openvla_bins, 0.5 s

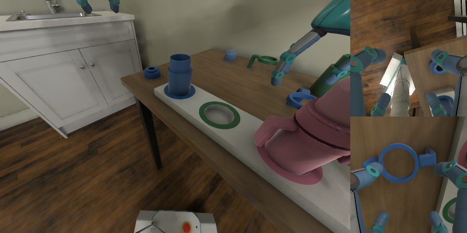R 247 -71 224, 0 71 71, -100 0 0, 87, tips 0 -50 123, 50 0 123, 0 50 123, -50 0 123. L -205 -304 322, 0 70 71, 34 -67 66, 77, tips 0 45 123, 45 0 123, 0 -46 123, -46 0 123. Base. Camera 1000, 0 -71 -71

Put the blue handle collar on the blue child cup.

151 140 130 128 108 110 176 128 128 128 128 128 128 128 128 128 128 128 128 128 128 128 128 128 128 158 128 128 128 128 128 128 128 128 128 128 128 128 128 128 128
